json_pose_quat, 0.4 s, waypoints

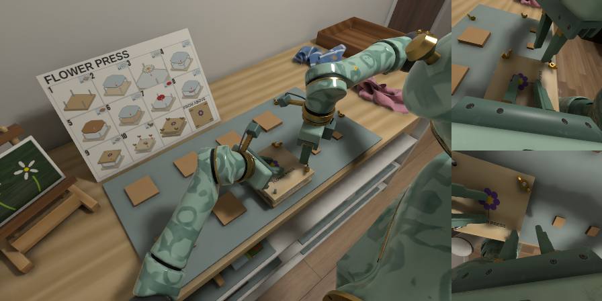R 424 -132 72, 0 0 -100, 44 -90 0, 36. L 454 -41 64, -3 -80 -59, -100 5 -1, 30. Base. Camera 173 319 595, 55 -41 -73, -63 -78 -3
{"right": {"position": [0.424, -0.132, 0.072], "rotation": [0.001, -0.974, -0.225, -0.001], "gripper": 0.036}, "left": {"position": [0.454, -0.041, 0.064], "rotation": [0.324, 0.616, -0.646, 0.313], "gripper": 0.030}, "base": [0.000, 0.000, 0.000]}

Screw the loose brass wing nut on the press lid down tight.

{"right": {"position": [0.392, -0.140, 0.071]}, "left": {"position": [0.454, -0.041, 0.058], "rotation": [0.319, 0.618, -0.649, 0.309]}}
